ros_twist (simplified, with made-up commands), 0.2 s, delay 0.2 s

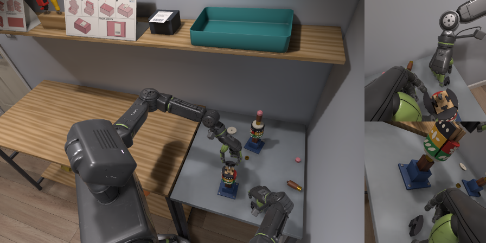R 546 -21 799, -3 0 -100, -1 100 0, 40, tips 15 9 124, 15 85 126, 6 43 74, -10 40 66, -21 39 59. L 500 133 965, -23 -28 -93, -80 60 2, 28, tips 15 -17 124, 15 -75 125, 6 -43 73, -10 -40 65, -22 -39 58. Base. Camera 160 -393 1889, 18 67 -72, 92 -37 -11

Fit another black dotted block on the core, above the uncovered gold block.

right_twist: {linear: {x: 0.000, y: 0.000, z: 0.000}, angular: {x: 0.00, y: 0.00, z: 0.00}}
right_gripper: {position: 0.040}
right_thumb: {thumb_x: 0.000, thumb_y: 0.000, thumb_z: 0.000}
right_index: {index_x: 0.000, index_y: 0.000, index_z: 0.000}
right_middle: {middle_x: 0.000, middle_y: 0.000, middle_z: 0.000}
right_ring: {ring_x: 0.000, ring_y: 0.000, ring_z: 0.000}
right_little: {little_x: 0.000, little_y: 0.000, little_z: 0.000}
left_twist: {linear: {x: -0.002, y: -0.001, z: -0.004}, angular: {x: 0.00, y: 0.00, z: 0.00}}
left_gripper: {position: 0.025}
left_thumb: {thumb_x: 0.000, thumb_y: 0.000, thumb_z: 0.000}
left_index: {index_x: 0.000, index_y: 0.000, index_z: 0.000}
left_middle: {middle_x: 0.000, middle_y: 0.000, middle_z: 0.000}
left_ring: {ring_x: 0.000, ring_y: 0.000, ring_z: 0.000}
left_little: {little_x: 0.000, little_y: 0.000, little_z: 0.000}
cmd_vel: {linear: {x: 0.000, y: 0.000}, angular: {z: 0.00}}
